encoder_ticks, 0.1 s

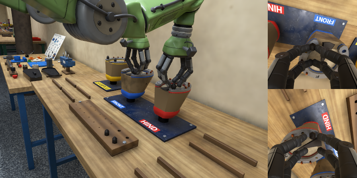R joints -6 -4 53 59 136 134 -21, 532 -128 169, 4 11 -99, -93 37 0, 21, tips 18 -19 147, 18 18 146, -18 19 147, -18 -18 147. L joints -18 -6 64 46 38 -121 -21, 538 66 164, 12 2 -99, -18 98 0, 7, tips 18 11 145, 18 -12 145, -18 -4 143, -18 6 143. Torso joints 817. Base. Camera 58 -527 346, 58 74 -33, 80 -60 6
1984,2006,2656,2723,3597,3577,1811,21,18,-19,147,18,18,146,-18,19,147,-18,-18,147,1845,1975,2776,2577,2482,671,1811,7,18,11,145,18,-12,145,-18,-4,143,-18,6,143,817,0,0,2048

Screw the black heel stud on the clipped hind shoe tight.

1986,1995,2716,2649,3592,3596,1474,21,18,-18,147,18,19,146,-18,19,146,-18,-18,147,1854,1978,2746,2618,2527,662,1484,0,18,-7,136,18,16,130,-18,16,131,-18,-15,131,817,0,0,2048
